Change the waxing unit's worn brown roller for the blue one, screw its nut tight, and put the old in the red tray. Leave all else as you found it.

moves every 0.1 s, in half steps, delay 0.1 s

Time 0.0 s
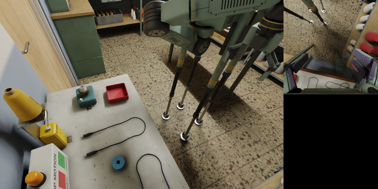C547 R593576352500600500563500423120e513545380

hold
B504501500
B515504500
B530508500
B543511501
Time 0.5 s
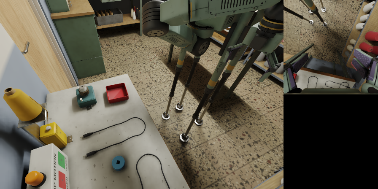C547 R591576349500600500563500423120e512545378

B552514501
B557515500
B556514500
B549513501
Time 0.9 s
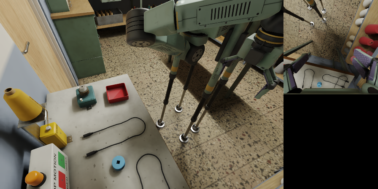C547 R577576329500600500563500423120e499545361

B540511501
B527507500
B512503500
hold
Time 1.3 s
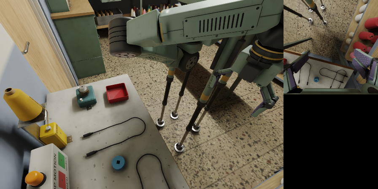C547 R568577316500600501564500423120e488545345

hold
hold
hold
hold
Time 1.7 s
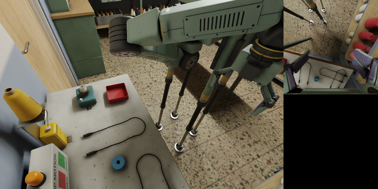C547 R568576317500600500564500423120e488545345

hold
R486502505500516500460
R469502509500534500500
R448504518500558500500
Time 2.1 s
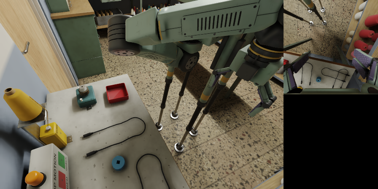C547 R566577317500600500557500418119e487545346

R430506523500578500500
R419506527500592500500e450502597
R410506529500600500500e452512597
R408508530500602500500e462506610
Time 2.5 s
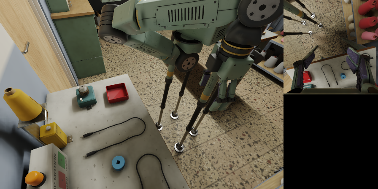C547 R551578322500600500501500400088e478544364

R410506529500602500500
R410506529500604500500
R412506529502600500500e499494615
R410508531502602500500e496512598
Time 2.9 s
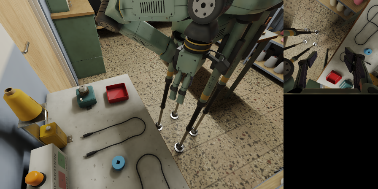C547 R532579328501600499432500427080e472544389

R408508528500602500500e503510594
R408508528500602502500e518496598
R410506529501602502500e528490592
R412506529502602500500e519506571
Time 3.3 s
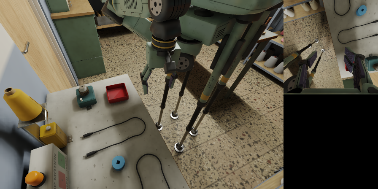C547 R512581335500600499400500495080e474545411

R413506527500600500500e520504565
R410506529500600502500e520504559
R412506529501600502500e519504548
R408508528500602502500e513510538
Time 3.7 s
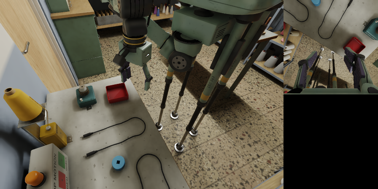C547 R493582341500600500423501564080e478546426

R408508528500604500500e512510534
R410506529500604500500e504516526
R410506529501602502500e507508520
R408508528501602502500e502512515
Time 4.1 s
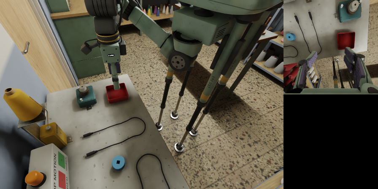C547 R474584348501600499490501599080e480549433

R408508528500602502500e505504512
R410506529500600502500e500508508
R412506529501602502500e498504501
R413508527500600500500e503492497
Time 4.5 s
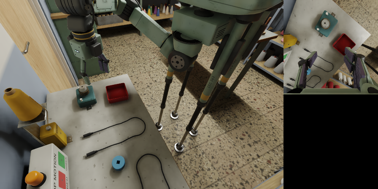C547 R454585354500600500562500579080e481550436

R415508526500598500500e498498493
R424516522500598502500e489512493
R442528516500592502500e491510496
R469532509501566502500
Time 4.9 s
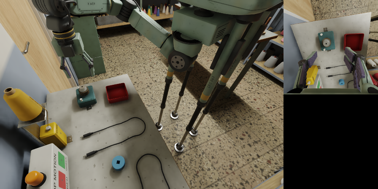C547 R436589360501600500599499517080e480551435

R489528503501544502500
R498516500500522502500
hold
hold
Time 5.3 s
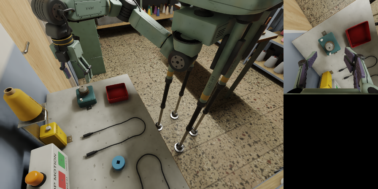C547 R434593361500600500599500488080e480551436

hold
R496518501500498500460
R493536502500500500460
R495548503500500500460
R497552503500500500463
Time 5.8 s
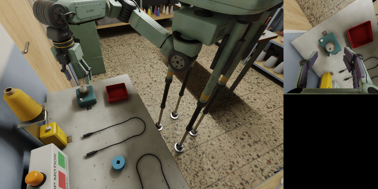C547 R433597361500600500599500488073e480553436

R498544501
R498532500
R500518500
hold
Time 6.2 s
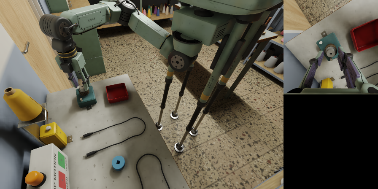C547 R432606361500600500599500488038e479557438

hold
R500498500500500500477
hold
hold
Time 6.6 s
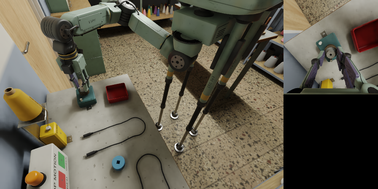C547 R433607361500600500599500488034e479557438

hold
hold
hold
hold
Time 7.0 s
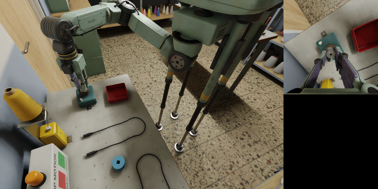C547 R432607361500600500599500488024e479557438

hold
R500500500500454500500
R500500500500408500500
R500500500500390500500e485536500
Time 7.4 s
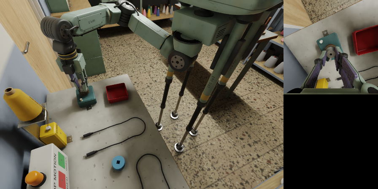C547 R433607361500600500599500510023e478558438

R500500502500390500500
R500500502500388500500
R500500502502390500500e496510499
R500500502502390500500e500498500
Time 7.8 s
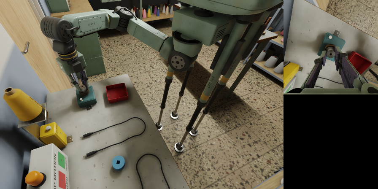C547 R433607361500600500560500580023e476565438

R500500502500390500500
R498500501500390500500e500500500
R498500500500392500500e502492499
R498500500500390502500
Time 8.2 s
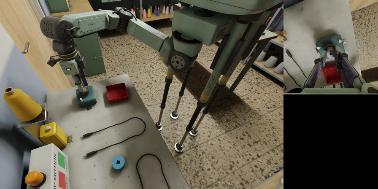C547 R433607361501600500482500598023e475566438

R498500500500390502500e502494500
R498500500500390500500
R498500500500390502500
R498500500500390502500e502496500
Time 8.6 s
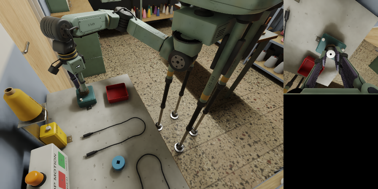C547 R433607361500600500417500555023e475565438

R499500498500388500500e504492501
R499500498500388500500e500498498
R500500498500390500500e502490499
R500500498500390502500
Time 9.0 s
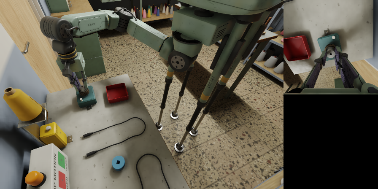C547 R433607361500600500403500476023e475566438

R500502498500390502500e496508499
R500502498500388500500e502496500
R500502498500388500500
R500502498500390500500e500500500
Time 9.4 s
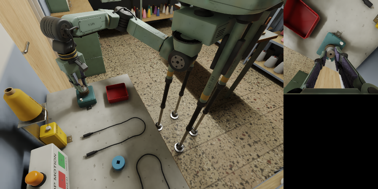C547 R432607361500600500451500413023e475565438

R502502499500390500500e502494500
R502502499500388500500
R502502500500388500500
R502502500500388498500
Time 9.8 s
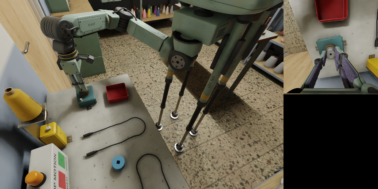C547 R432607361499600500529500404023e475566438

R502502500502396499500e495512497
R502502500502434500500
R502502500500476500500e502494500
hold
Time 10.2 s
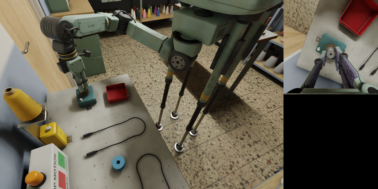C547 R432607361500600500578500438023e474569438

hold
R502502500500500500510
hold
hold
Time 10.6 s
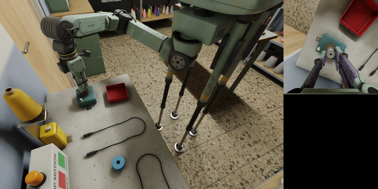C547 R433607361500600499579500438026e474568438

hold
R500500500500510498500
R500500500500548498500
R500500500500588500500
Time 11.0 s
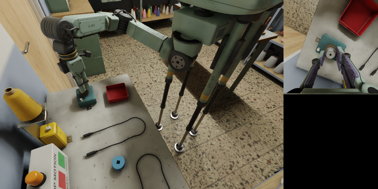C547 R433607361500600500574500433033e474568438

R500498500500606500500
R500498500500612500500
R500500502500614500500
R500500500500612500500e515464500
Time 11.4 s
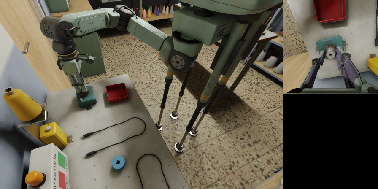C547 R433607361500600500505500400033e476563438

R500500500500610500500
R500500500500612500500
R500500500498612500500e502496500
R500500500500614500500
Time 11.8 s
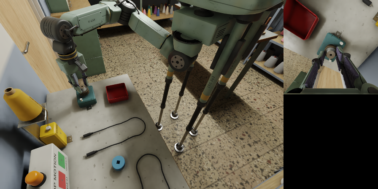C547 R433607361500600500431500428033e479556438

R500502500500612500500e498508501
R500500500500612502500
R500500500500612502500e500506502
R500500500500612500500e496506499
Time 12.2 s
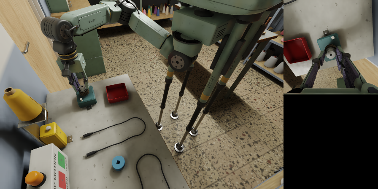C547 R433607361500600500400500503033e479556438

R499502498498612500500e500500500
R498500500498614500500e500500500
R500500500500612500500
R500500500500610500500e498504500
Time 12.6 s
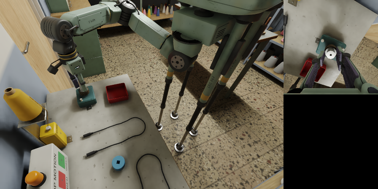C547 R432607361500600500435500576033e479556438

R502500500500612500500e498504501
R500500500500612500500e495512503
R500500500500612500500
R500502500500612500500e500502500
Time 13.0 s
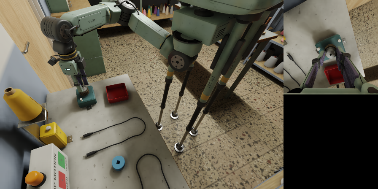C547 R433607361500600500511500599033e479557438

R500500500500610500500e498504500
R500500500498612500500e500500500
R500500500500612500500e500500500
R500500500500612500500
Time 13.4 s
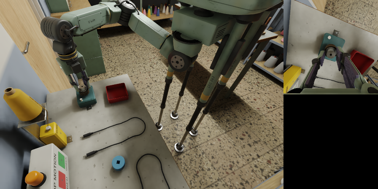C547 R433607361500600500581500559033e479556438

R500500500500612500500e507480496
R500500500500606500500
R500500500500566500500
R500500500500524500500
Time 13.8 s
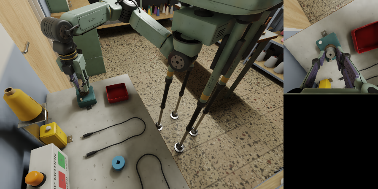C547 R433608361500600500599500487033e480553437

hold
R500500500500500500479
hold
hold
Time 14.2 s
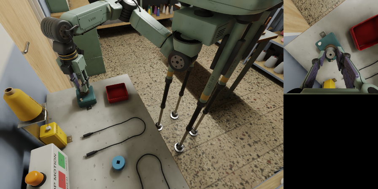C547 R433607361500600500598500482032e481552437

hold
hold
hold
R502500500500492500500
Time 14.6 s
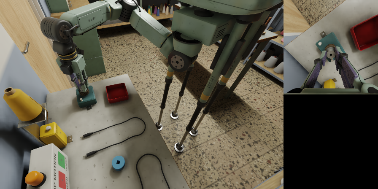C547 R432608361500600500598500482024e481552437

R502500500500454500500
R502500500500412500500
R502500500500390500500
R502500500500384500500
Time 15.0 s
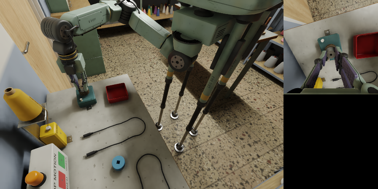C547 R432608361500600500597500524023e480555438

R502500500500386500500
R500498500500388500500e484538500
R500498500500384500500
R500498500500386500500
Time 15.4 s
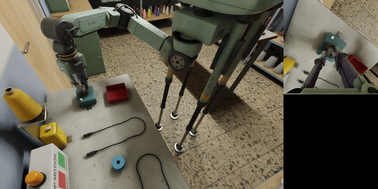C547 R433607361500600500546500589023e477562438

R500498500500388500500e497506497
R500498500500388500500e500496498
R500498500500386502500
R498498500500388502500e502496500
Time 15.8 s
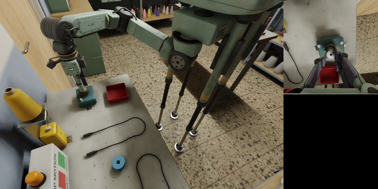C547 R433607361500600500467500594023e475565438

R498498500500386500500
R498498500500388500500e496508499
R498498500500386502500e502494500
R498498500500386502500
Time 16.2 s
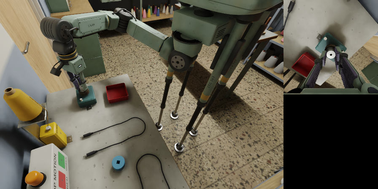C547 R433607361501600500408501538023e475566438

R499498498500388502500e500502500
R499498498500386500500e502490499
R499498498500386500500
R499498498500386500500e498506500
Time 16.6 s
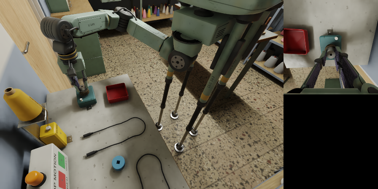C547 R433607361500600500410500457023e475565438

R499498498500388500500e502494500
R499498498500388500500
R500498498500388500500e502496500
R500498498500386500500e504492501
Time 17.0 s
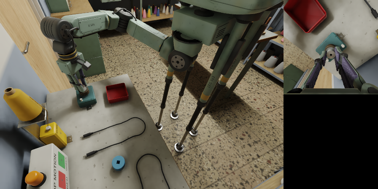C547 R433607361500600500470500404023e475566438

R500498498500386500500
R500498498500388500500
R500498498500386500500
R500498498500394500500e500494498
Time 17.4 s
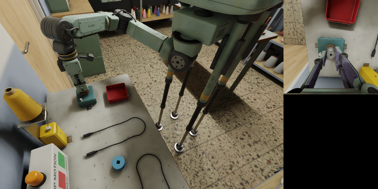C547 R432607361500600500551500414023e475568438

R502498499500434500500e508474500
R502498499500476500500
hold
hold
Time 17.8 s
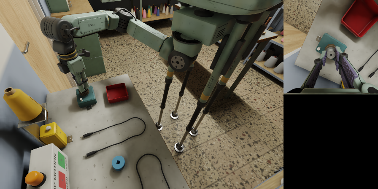C547 R432607361500600500581500441023e475566438

R502498499500500500510
hold
hold
R500500500
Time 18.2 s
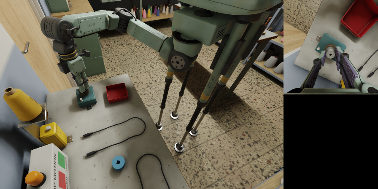C547 R433607361500600500581500441031e475566438

R500502500500508500500
R500500500500548500500
R500500500500588500500
R500500502500608500500
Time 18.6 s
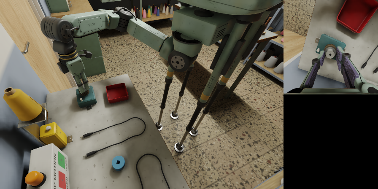C547 R433607361500600500565500424033e475565438

R500500502498612500500
R500500500498612500500
R500500500500614500500e514462495
R500498500500614500500e507478496
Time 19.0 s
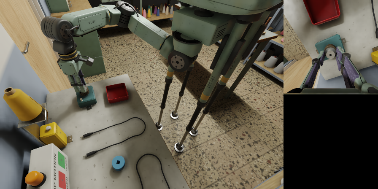C547 R433607361500600500489500401033e478560438

R500498500498614500500e502494499
R500502500498612500500e502496500
R500500500500610500500e498502500
R500500500500612500500
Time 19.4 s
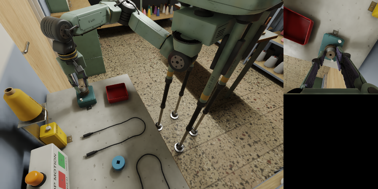C547 R433607361500600500418500442033e479556438

R500500500500612500500e498504500
R500500500500612500500
R500500500498610500500e496510501
R500500500500612500500
